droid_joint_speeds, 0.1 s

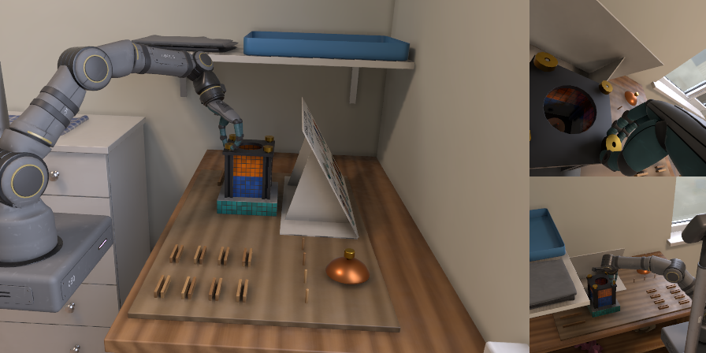R joints -61 37 -9 63 -31 82 94, 433 358 998, 0 0 -100, 81 -59 0, 18, tips 13 23 104, 20 53 106, 5 54 105. Torso joints 495. Base. Camera 600 -832 1344, -6 94 -34, 100 7 3

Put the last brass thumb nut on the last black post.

[0.09, 0.49, -0.06, -0.82, 0.21, 0.68, 0.36, 0.96, -0.001, -0.039, 0.012, 0.005, 0.016, 0.002, 0.005, 0.024, 0.008, 0.000, 0.000, 0.000, 0.00]
